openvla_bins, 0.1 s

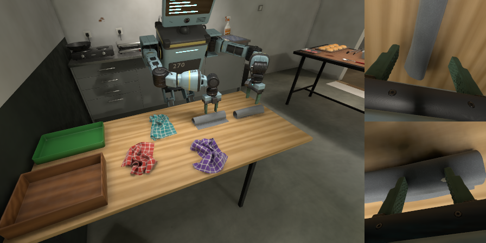R 187 -69 1139, 4 81 58, 94 -23 25, 60. L 454 -145 1134, 3 81 59, -35 -55 76, 80. Base. Camera 681, -4 -81 -59

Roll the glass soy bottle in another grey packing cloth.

128 130 127 128 128 128 138 128 128 128 128 128 128 185 128 128 128
